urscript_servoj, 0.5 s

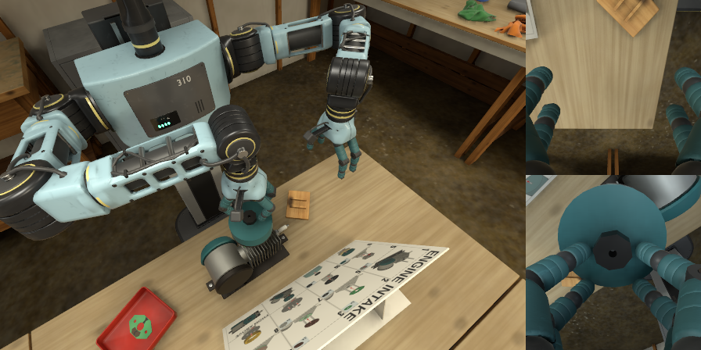R joints 101 14 -87 91 101 -95 -155, 431 17 230, 0 0 -100, -61 -79 0, 36, tips 19 -26 131, 19 26 131, -19 26 131, -19 -26 131. L joints 105 68 -92 118 100 -97 50, 411 267 215, 0 0 -100, -100 0 0, 100, tips 19 58 131, 19 -58 131, -19 -58 131, -19 58 131. Torso joints 653. Base. Camera 706 -87 723, -54 28 -79, 54 84 -7
servoj([1.7703, 0.2418, -1.5177, 1.5859, 1.7660, -1.6639, -2.6982]) # right
rq_move(172) # right
set_thumb([0.019, -0.026, 0.131]) # right
set_index([0.019, 0.026, 0.131]) # right
set_middle([-0.019, 0.026, 0.131]) # right
set_ring([-0.019, -0.026, 0.131]) # right
servoj([1.8268, 1.1888, -1.6116, 2.0585, 1.7484, -1.6998, 0.8759]) # left
rq_move(27) # left
set_thumb([0.019, 0.058, 0.131]) # left
set_index([0.019, -0.058, 0.131]) # left
set_middle([-0.019, -0.058, 0.131]) # left
set_ring([-0.019, 0.058, 0.131]) # left
set_torso([0.653])
set_base([0.000, 0.000, 0.0000])

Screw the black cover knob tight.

servoj([1.7818, 0.2172, -1.5317, 1.5433, 1.7751, -1.6572, -2.2940]) # right
rq_move(225) # right
set_thumb([0.019, -0.020, 0.131]) # right
set_index([0.019, 0.019, 0.131]) # right
set_middle([-0.019, 0.020, 0.131]) # right
set_ring([-0.019, -0.021, 0.131]) # right
set_thumb([0.019, 0.059, 0.131]) # left
set_index([0.019, -0.059, 0.131]) # left
set_middle([-0.019, -0.059, 0.131]) # left
set_ring([-0.019, 0.059, 0.131]) # left
set_base([0.000, 0.000, 0.0001])
